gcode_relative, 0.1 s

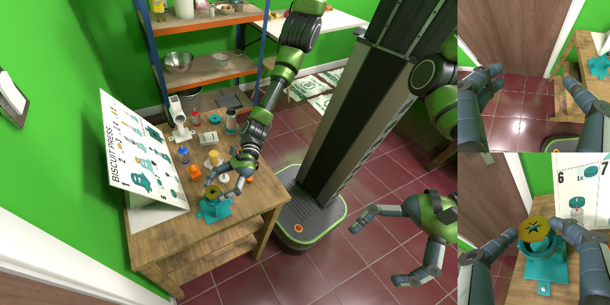R 597 7 109, 93 12 -34, 6 -98 -18, 51, tips 0 -30 145, 12 29 148, -12 49 147. L 437 355 243, 81 -9 -57, -11 -99 0, 82, tips 0 50 146, 12 -49 147, -12 -49 147. Base. Camera 743 302 662, -36 -55 -76, -85 53 1

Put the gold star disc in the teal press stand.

T1 G91 G1 X0.0 Y0.0 Z0.0 A0.0 B0.0 C0.0 S36.4
T2 G91 G1 X0.0 Y0.0 Z0.0 A0.0 B0.0 C0.0 S82.5
